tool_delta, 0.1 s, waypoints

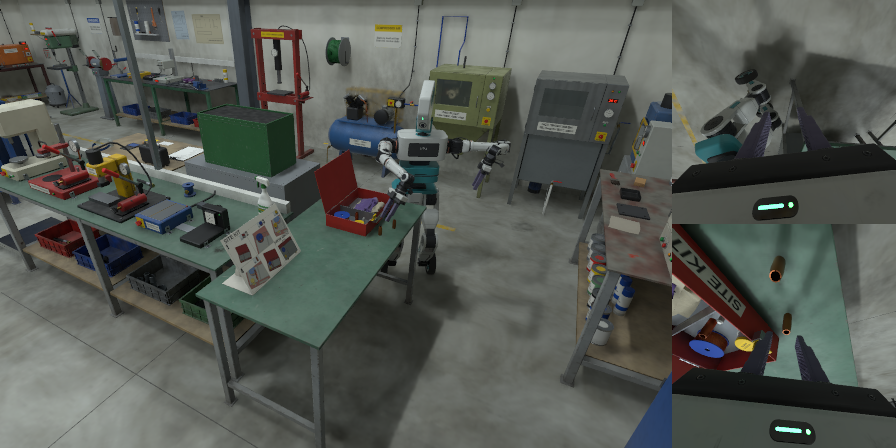R 283 1112 2002, -47 86 -21, 42 0 -91, 43. L 901 1069 2343, -29 95 6, -20 0 -98, 50. Base. Camera 1219, 0 50 87, 100 0 0

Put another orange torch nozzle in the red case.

R508506515498501497500 L500500500501500501500 B500500500
